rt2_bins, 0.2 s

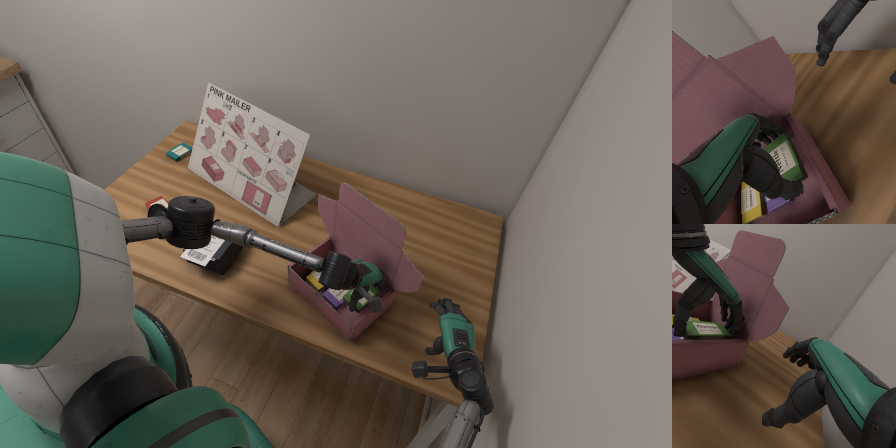R 579 -248 99, 25 43 -87, 73 50 46, 89, tips 15 -5 124, 21 99 126, 4 99 125, -12 99 122, -28 97 106. L 533 -79 81, 0 0 -100, -100 1 0, 76, tips 15 -3 125, 21 -94 125, 4 -94 125, -12 -94 122, -28 -90 109. Base. Camera 73 -373 937, 50 45 -74, 71 -70 6

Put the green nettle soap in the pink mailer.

0 128 128 128 128 128 128 19 128 128 128 128 128 128 128 128 128 128 128 128 128 128 128 128 128 101 128 128 128 93 128 128 128 128 128 128 128 128 128 128 128 128 128 128 128 128 128 128
